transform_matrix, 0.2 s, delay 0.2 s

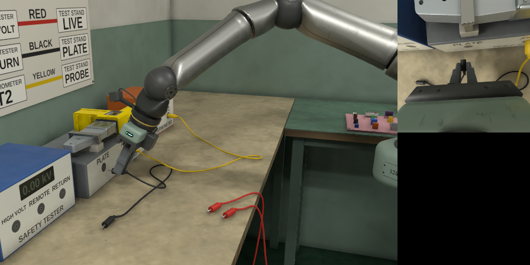R 646 -386 58, 37 -26 -89, -71 -69 -10, 12. Base. Camera 976 500 439, -50 -81 -30, -85 52 0
matrix: 0.592 -0.715 0.371 0.646 -0.673 -0.693 -0.260 -0.386 0.443 -0.095 -0.891 0.058; gripper: 0.012
base: 0.000 0.000 0.000

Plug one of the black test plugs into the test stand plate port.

matrix: 0.584 -0.724 0.368 0.638 -0.680 -0.683 -0.266 -0.398 0.443 -0.095 -0.891 0.058; gripper: 0.000
